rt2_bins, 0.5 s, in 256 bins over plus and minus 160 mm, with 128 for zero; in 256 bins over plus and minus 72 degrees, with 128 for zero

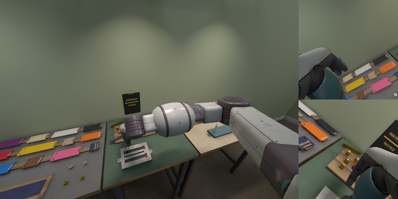R 645 -52 77, 4 0 -100, 99 12 4, 12, tips 21 35 154, 23 81 155, 9 54 93. L 560 379 477, 0 0 -100, -100 0 0, 119, tips 22 14 152, 30 -130 154, 6 -130 154. Camera 211 -31 596, 82 -31 -48, -35 -94 0

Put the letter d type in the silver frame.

0 176 90 127 128 128 184 228 128 128 128 128 128 128 128 128 128 128 128 128 128 128 128 0 128 128 128 128 128 128 128 128 128
